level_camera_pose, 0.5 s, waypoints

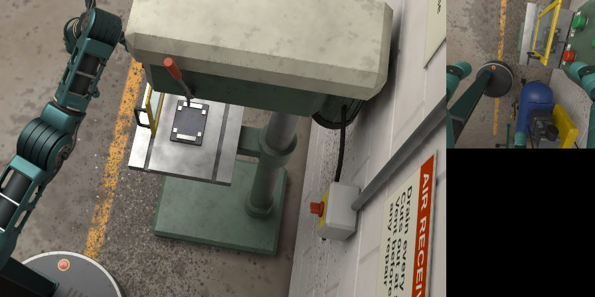R -255 1346 693, 6 100 3, 85 -3 -53, 139, tips 0 -78 153, 67 39 153, -67 39 153. Camera 2753, 3 94 34, 100 -3 0
R436836423506600503585497447139t500500500i500500500m500500500

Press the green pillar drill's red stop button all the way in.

R429841435526596505572484433126t500506500i494497500m506496500
